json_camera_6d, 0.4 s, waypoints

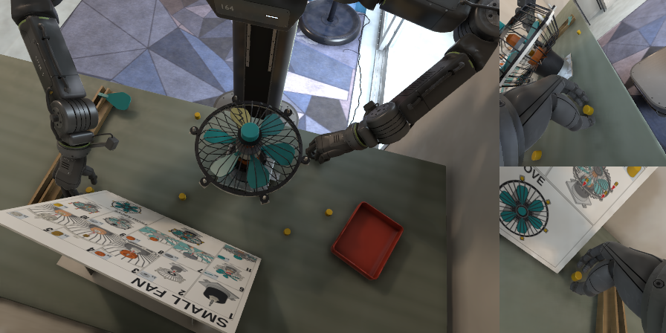R -396 54 746, -4 43 90, -42 82 -40, 28, tips 13 19 105, 20 60 105, 5 60 106, -9 35 54, -18 33 49. L 191 -32 813, -4 42 91, 100 4 2, 27, tips 13 -19 104, 20 -59 105, 6 -59 105, -9 -35 54, -18 -33 48. Base. Camera 732, 4 -42 -90
{"right": {"position": [-0.396, 0.054, 0.746], "rotation": [0.908, 0.391, -0.147, -0.416, 0.816, -0.402], "gripper": 0.028, "thumb": [0.013, 0.019, 0.105], "index": [0.020, 0.060, 0.105], "middle": [0.005, 0.060, 0.106], "ring": [-0.009, 0.035, 0.054], "little": [-0.018, 0.033, 0.049]}, "left": {"position": [0.191, -0.032, 0.813], "rotation": [0.023, -0.905, 0.424, 0.999, 0.036, 0.023], "gripper": 0.027, "thumb": [0.013, -0.019, 0.104], "index": [0.020, -0.059, 0.105], "middle": [0.006, -0.059, 0.105], "ring": [-0.009, -0.035, 0.054], "little": [-0.018, -0.033, 0.048]}, "base": [0.000, 0.000, 0.000]}

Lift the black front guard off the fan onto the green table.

{"right": {"position": [-0.386, 0.007, 0.650], "rotation": [0.917, 0.375, -0.140, -0.398, 0.822, -0.407], "gripper": 0.054, "thumb": [0.013, 0.006, 0.105], "index": [0.020, 0.072, 0.105], "middle": [0.006, 0.073, 0.105], "ring": [-0.009, 0.034, 0.055], "little": [-0.018, 0.033, 0.049]}, "left": {"position": [0.193, -0.049, 0.777], "rotation": [0.023, -0.903, 0.430, 0.999, 0.038, 0.026], "gripper": 0.028, "thumb": [0.013, -0.019, 0.104], "index": [0.020, -0.059, 0.105], "middle": [0.006, -0.059, 0.105], "ring": [-0.009, -0.034, 0.055], "little": [-0.018, -0.032, 0.050]}, "base": [0.000, 0.000, 0.000]}
